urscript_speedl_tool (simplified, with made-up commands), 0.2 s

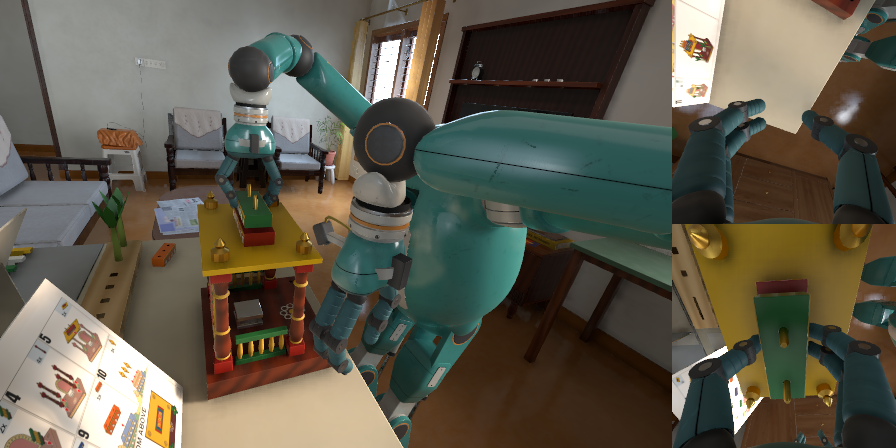R -147 214 590, 0 100 0, 92 0 40, 42, tips 0 -30 145, 12 30 146, -12 30 146. L 56 266 283, 0 100 0, 72 0 69, 40, tips 0 29 145, 12 -28 146, -12 -28 146. Base. Camera 539, 5 38 92, 99 -12 0

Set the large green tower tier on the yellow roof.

right: speedl(in_tool([0.001, 0.000, 0.027, 0.00, 0.00, 0.00]), a=5)
right: rq_move(199)
right: set_thumb([0.000, 0.000, 0.000])
right: set_index([0.000, 0.000, 0.000])
right: set_middle([0.000, 0.000, 0.000])
left: speedl(in_tool([0.000, 0.000, 0.000, 0.00, 0.00, 0.00]), a=5)
left: rq_move(175)
left: set_thumb([0.000, 0.000, 0.000])
left: set_index([0.000, 0.000, 0.000])
left: set_middle([0.000, 0.000, 0.000])
set_base([0.000, 0.000, 0.00])
